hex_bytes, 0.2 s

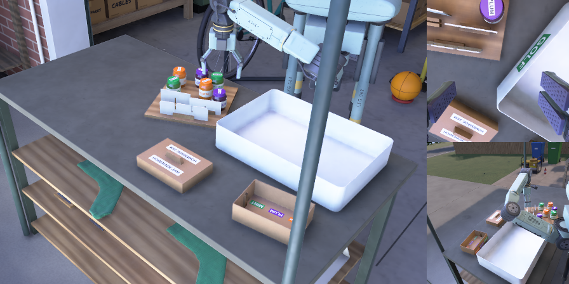R 48 735 1430, 0 100 0, 99 0 -11, 102. Base. Camera 957, 2 58 81, 100 -3 0

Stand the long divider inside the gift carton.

8337448818127FC641732800800800
